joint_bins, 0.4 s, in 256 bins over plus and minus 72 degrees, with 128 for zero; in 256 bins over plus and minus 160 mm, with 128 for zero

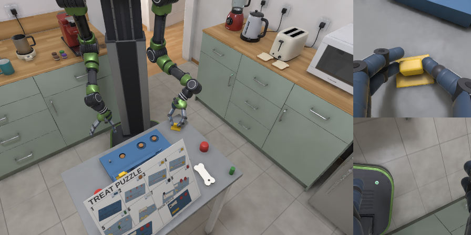R joints 1 -30 95 30 -62 55, 277 -205 721, 32 -22 -92, 21 -93 29, 126, tips 0 -75 146, 12 74 147, -12 74 147. L joints 30 -18 104 49 -99 6, 428 229 884, 71 -29 -64, -54 -82 -22, 24, tips 0 21 146, 12 -19 147, -12 -21 147. Torso joints 727. Base. Camera 1286 17 1826, -68 17 -71, 20 98 4

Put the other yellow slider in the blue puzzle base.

128 128 128 128 128 128 255 128 128 128 128 128 128 128 128 128 127 128 130 128 128 130 8 128 121 126 128 134 127 128 135 126 128 128 128 128
